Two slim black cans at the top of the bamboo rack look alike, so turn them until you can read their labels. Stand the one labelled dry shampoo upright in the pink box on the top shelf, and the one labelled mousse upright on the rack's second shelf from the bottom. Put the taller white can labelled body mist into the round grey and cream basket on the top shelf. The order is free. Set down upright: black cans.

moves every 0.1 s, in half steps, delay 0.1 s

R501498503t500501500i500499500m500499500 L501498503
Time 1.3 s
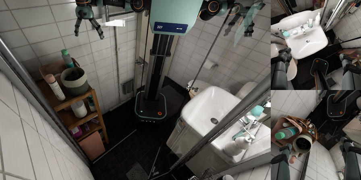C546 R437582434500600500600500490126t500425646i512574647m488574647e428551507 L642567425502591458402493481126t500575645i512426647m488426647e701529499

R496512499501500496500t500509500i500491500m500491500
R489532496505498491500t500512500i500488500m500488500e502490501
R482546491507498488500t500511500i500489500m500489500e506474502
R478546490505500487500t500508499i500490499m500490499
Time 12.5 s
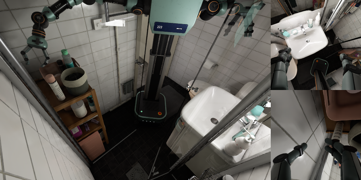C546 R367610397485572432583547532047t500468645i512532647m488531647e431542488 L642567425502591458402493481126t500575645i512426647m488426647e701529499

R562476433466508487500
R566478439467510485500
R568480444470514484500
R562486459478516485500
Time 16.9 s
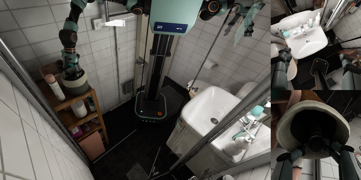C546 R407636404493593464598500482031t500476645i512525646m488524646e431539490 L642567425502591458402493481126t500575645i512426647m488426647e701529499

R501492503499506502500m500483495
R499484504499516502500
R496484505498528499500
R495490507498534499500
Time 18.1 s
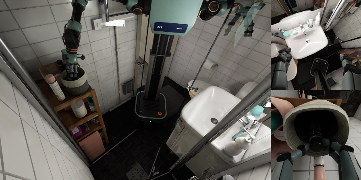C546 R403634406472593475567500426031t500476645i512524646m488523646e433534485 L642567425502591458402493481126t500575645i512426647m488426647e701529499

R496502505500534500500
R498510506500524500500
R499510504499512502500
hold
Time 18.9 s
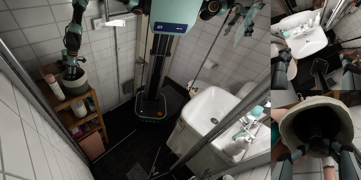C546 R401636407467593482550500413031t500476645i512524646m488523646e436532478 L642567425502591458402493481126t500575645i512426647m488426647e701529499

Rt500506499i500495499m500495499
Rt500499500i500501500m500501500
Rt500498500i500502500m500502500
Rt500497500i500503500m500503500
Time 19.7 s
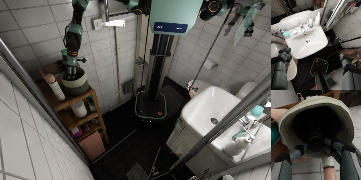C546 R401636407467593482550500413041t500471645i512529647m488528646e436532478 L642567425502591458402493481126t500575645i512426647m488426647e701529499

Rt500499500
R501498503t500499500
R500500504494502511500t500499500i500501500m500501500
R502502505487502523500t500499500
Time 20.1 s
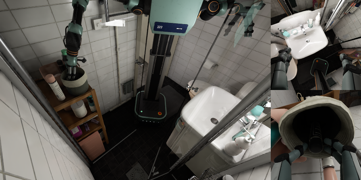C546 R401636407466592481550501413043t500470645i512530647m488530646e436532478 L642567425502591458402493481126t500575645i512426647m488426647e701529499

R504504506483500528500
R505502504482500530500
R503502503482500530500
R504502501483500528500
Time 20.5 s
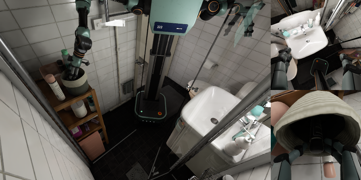C546 R401637407448581472549501413045t500469645i512530647m488530646e434535482 L642567425502591458402493481126t500575645i512426647m488426647e701529499

R503504503483500528500
R503504503486500527500
R504500501489498517500
hold
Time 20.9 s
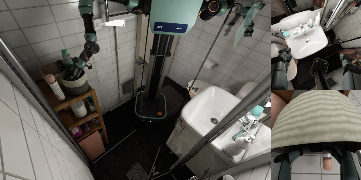C546 R402638407434566463549501413045t500469645i512530647m488530646e435537479 L642567425502591458402493481126t500575645i512426647m488426647e701529499

hold
hold
hold
Rt500504500i500496500m500496500
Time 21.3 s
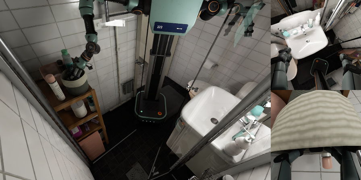C546 R402638407434565462550500413045t500469645i512531647m488530646e435537478 L642567425502591458402493481126t500575645i512426647m488426647e701529499

Rt500507500i500493500m500493500
Rt500506499i500495499m500495499
Rt500502500i500498500m500498500
Rt500502500i500498500m500498500
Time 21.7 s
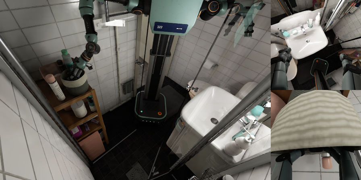C546 R402638407434565462550500413036t500473645i512526646m488526646e435537478 L642567425502591458402493481126t500575645i512426647m488426647e701529499

Rt500512497i500491498m500490498
Rt500522492i500483495m500483495
Rt500526489i500480493m500480493
Rt500524490i500481494
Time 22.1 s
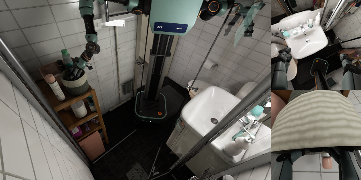C546 R402638407434565462550500413033t500475645i512524646m488525646e435537478 L642567425502591458402493481126t500575645i512426647m488426647e701529499

Rt500524490i500480494m500479493
R499492502
R499464502499504502500
R499432502499506502500 L504496501499498502500
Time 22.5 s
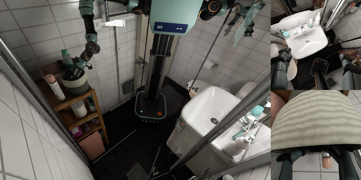C546 R401637407434565462549500413032t500475645i512524646m488525646e435537479 L642567425502591458402493481126t500575645i512426647m488426647e701529499

R502406501500514500500 L513480494501494509500
R504390501500520500500 L519464488503488514500
R504382500499524502500 L517474489504490512500
R506386502499526502500 L510490497
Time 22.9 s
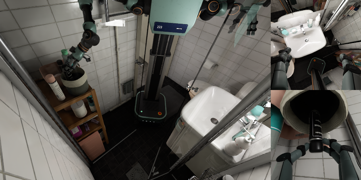C546 R402617407430564470539500408032t500475645i512524646m488525646e433534488 L644562423498592460404487475126t500575645i512426647m488426647e702531498

R517400511500524504500
R536414524502518507500
R559446548501512509500
R576474565499506508500
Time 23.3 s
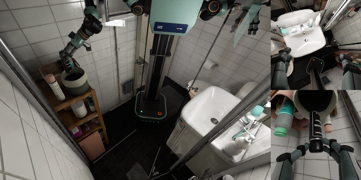C546 R407597410424562481525502403032t500475645i512524646m488525646e438522489 L645562422497592460404486475126t500575645i512426647m488426647e702530499

R581498574500502504500
R584516572503500499500
R577540563507496494500
R568562551509494488500
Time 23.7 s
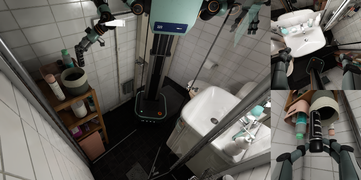C546 R424598425423561482524503403032t500475645i512524646m488525646e434526496 L644562423497592460404486475126t500575645i512426647m488426647e702531498

R547584535507492488500
R525598520504490489500
R505608508498486493500
R487608501494484500500
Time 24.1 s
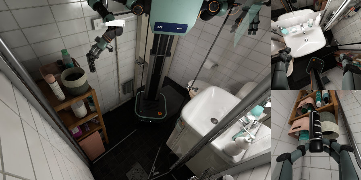C546 R433617431429568480531505405032t500475645i512524646m488525646e431537496 L645562422497592460404486475126t500575645i512426647m488426647e702530498

R479610499492480503500
R482600497492476505500
R493562497495482502500
R500522500
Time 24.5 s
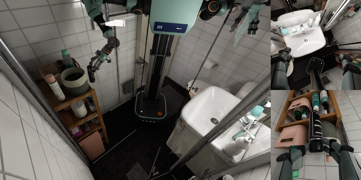C546 R429639430431564466545501411032t500475645i512524646m488525646e430545490 L644562422497592460404486475126t500575645i512426647m488426647e702530498

hold
hold
hold
hold
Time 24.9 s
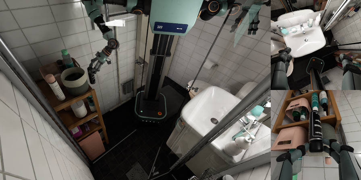C546 R429640429432564465546501411032t500475645i512524646m488525646e430546490 L645562422497592460404486475126t500575645i512426647m488426647e702530498

hold
L501498503
hold
hold
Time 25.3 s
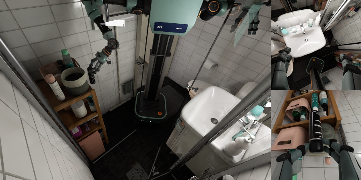C546 R429640429432564465546501411032t500475645i512524646m488525646e430546490 L645562422497592460404486475126t500575645i512426647m488426647e702530499

hold
R501498503e499506504 L500502504e500504500
R501506503e499512504 L501508503e500510500
R501518503e499522502 L501518503e500520500
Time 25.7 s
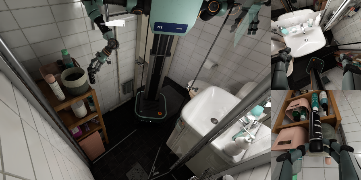C546 R429640429432564465546501411032t500475645i512524646m488525646e430546490 L644563423497592460404486475126t500575645i512426647m488426647e702530499

R501528503e500530500 L503528503e500530500
R502536501e501536498 L503538503e501542498
R502544501e503534486 L501546503e506558489
R501554503e510528467 L501554503e515588467
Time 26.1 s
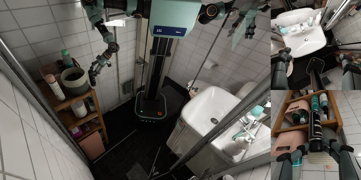C546 R429648429432564465546500411032t500475645i512524646m488525646e430552490 L645570423497592460404486475126t500575645i512426647m488426647e702537498

R501550503e509530471 L501552503e515586467
R503542499e504534489 L504546501e506562485
R501540503e499544502 L503542503e499538504
R500540504e499546504 L500540506e498536506
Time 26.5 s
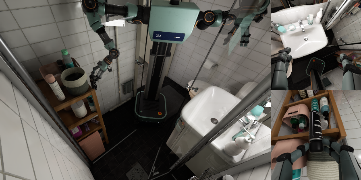C546 R429658429432564465546501411032t500475645i512524646m488525646e431559485 L645581422497592460404486475126t500575645i512426647m488426647e704553493

R499540504e500542500 L500540506e500544500
R499542502e501542496 L500542504e501548496
R502542501e501542498 L502546501e501546498
R502542501e501542498 L502546501e501546498
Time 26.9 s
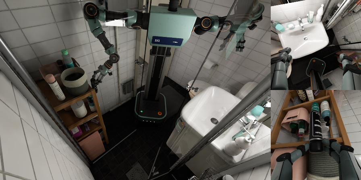C546 R429668429432564465546500411032t500475645i512524646m488525646e431568485 L644590423497592460404486475126t500575645i512426647m488426647e704562493

R501538503e498544506 L501540503e497532507
R501538503e499544504 L500538504e498534506
R500540504e499544502 L500538504e499538504
R501540503e499544502 L501540503e499540504
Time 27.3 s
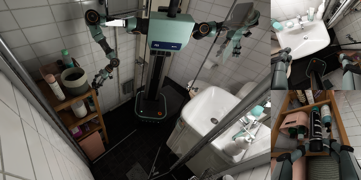C546 R429677429432564465546500411032t500475645i512524646m488525646e431578486 L644599423497592460404486475126t500575645i512426647m488426647e704571494

R500540500e500542500 L504542501e500540500
R502540501e500544500 L501542503e499540502
R501542503e500544500 L501544503e500544500
R501542503e500544500 L501542503e501544498
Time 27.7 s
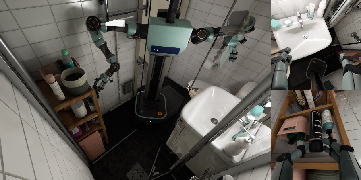C546 R429686429432564465546501411032t500475645i512524646m488525646e431587486 L645608422497592460404486475126t500575645i512426647m488426647e704580494

R499542502e499544502 L501542503e500542500
R499534502e494550515 L501536503e493518519
R501526503e489558534 L501528503e485494535
R501514503e493538525 L500516504e488494525
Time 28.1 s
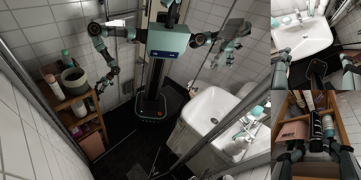C546 R429695429432564465546501411032t500475645i512524646m488525646e431597487 L645617422497592460404486475126t500575645i512426647m488426647e703587496

Re498512506 Le496502505
hold
hold
hold
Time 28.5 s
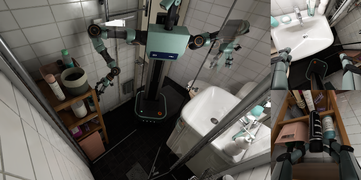C546 R429696429432564465546501411032t500475645i512524646m488525646e430602490 L645618423497592460404486475126t500575645i512426647m488426647e702586499

hold
hold
R501504503e501506498 L500504504e500504500
R501514503e500514500 L501514503e500514500
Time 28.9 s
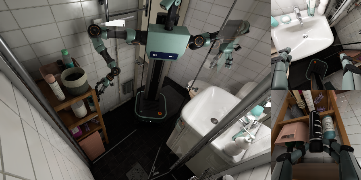C546 R429696429432564465546501411032t500475645i512524646m488525646e430602490 L645618423497592460404486475126t500575645i512426647m488426647e702587499

R500524500e500526500 L502524501e500524500
R500532500e499536502 L502534501e500534500
R501542503e501540496 L501542503e501548496
R501548503e507532477 L500550504e510572480
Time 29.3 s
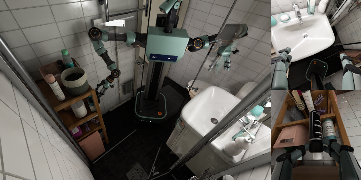C546 R429703429432564465546501411032t500475645i512524646m488525646e430607490 L645625422497592460404486475126t500575645i512426647m488426647e702592498

R502552501e512526464 L501554503e516592463
R502546501e505534481 L502548501e508568479
R502542501e501542496 L504544501e502548494
R499538504e499544504 L500540504e498536506
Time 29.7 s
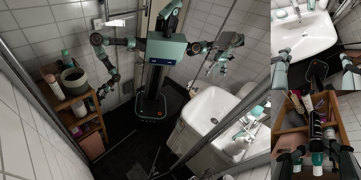C546 R429714429432564465546501411032t500475645i512524646m488525646e431614485 L645636422497592460404486475126t500575645i512426647m488426647e704608494

R499540504e501542498 L500540506e501544498
R501542503e502540494 L500544504e502550494
R502540501e499544502 L502542501e499538504
R502540501e499544504 L502542501e498536506
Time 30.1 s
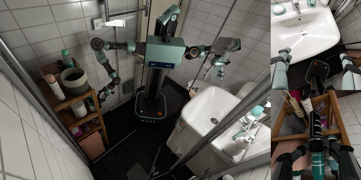C546 R429723430432564465546501411032t500475645i512524646m488525646e431624485 L644645423497592460404486475126t500575645i512426647m488426647e704617493

R499540502e499544502 L501540503e499540502
R499542502e501542498 L501542503e501546496
R500542500e501542498 L501542503e500544500
R502540501e499544502 L501542503e499538504
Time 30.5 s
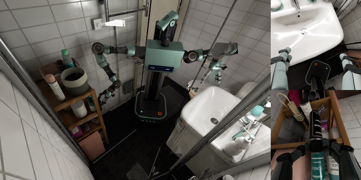C546 R429732429432564465546501411032t500475645i512524646m488525646e431633486 L645654423497592460404486475126t500575645i512426647m488426647e704626494

R501540503e500544500 L501542503e500542500
R501542503e501542498 L501544503e501548496
R499544502e501544496 L501546503e502552494
R500542500e500544500 L502544501e500544500
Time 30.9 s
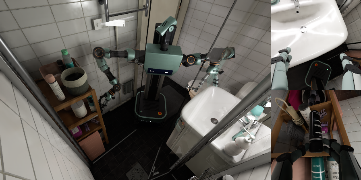C546 R429742429432564465546501411032t500475645i512524646m488525646e431642486 L645664423497592460404486475126t500575645i512426647m488426647e704635494

R501542503e500544500 L501542503e499542502
R501538503e496548509 L501538503e495526513
R501530503e490560533 L501530503e485496535
R499520502e490550533 L501522503e484490532
